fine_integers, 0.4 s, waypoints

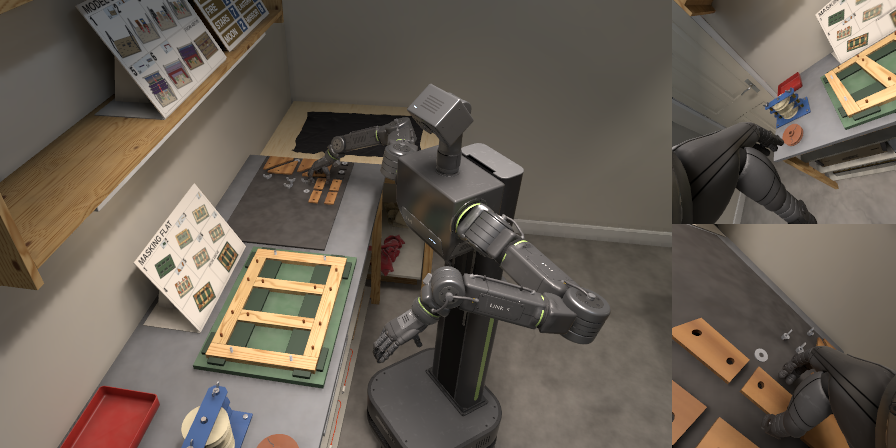R 90 -750 34, 0 0 -100, 77 -64 0, 47, tips 13 10 104, 20 70 106, 5 70 105, -9 33 55, -18 33 50. L 420 330 285, 0 0 -100, -96 26 0, 81, tips 13 10 103, 18 -89 104, 3 -90 105, -11 -90 102, -24 -88 86. Base. Camera 896 991 1243, -36 -72 -60, -88 47 -3
9012,-75025,3434,28423,13341,27,4700,1265,1041,10449,1990,6996,10557,530,7006,10533,-869,3342,5524,-1788,3296,4994,42028,33018,28465,-19071,24955,22,8060,1263,1033,10330,1774,-8903,10426,338,-8953,10525,-1054,-9010,10210,-2367,-8788,8574,0,0,0

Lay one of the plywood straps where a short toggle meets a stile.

9007,-75002,2466,28374,13390,-53,4778,1268,859,10450,1989,6921,10557,529,6959,10536,-876,3341,5523,-1785,3306,5034,42023,33027,28460,-19075,24957,27,8060,1263,1033,10330,1774,-8903,10426,338,-8953,10525,-1054,-9010,10210,-2367,-8788,8574,-4,-7,1
